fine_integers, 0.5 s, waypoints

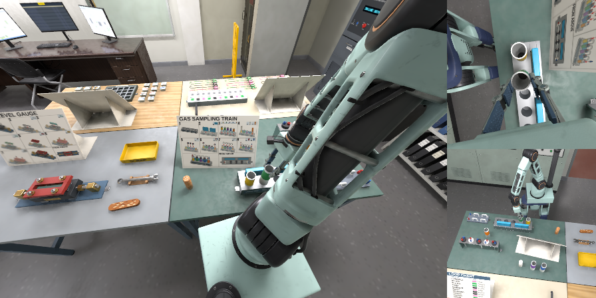R 260 -180 179, -1 23 -97, 100 0 -1, 43. Base. Head -16 52. Camera -8 114 754, 59 -17 -79, -28 -96 0
26033,-17965,17903,-21026,-20916,-2345,4269,0,0,0,-2796,9062

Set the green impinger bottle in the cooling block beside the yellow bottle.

26047,-17989,14381,-21107,-21005,-2308,2807,10,-12,1,-2797,9050
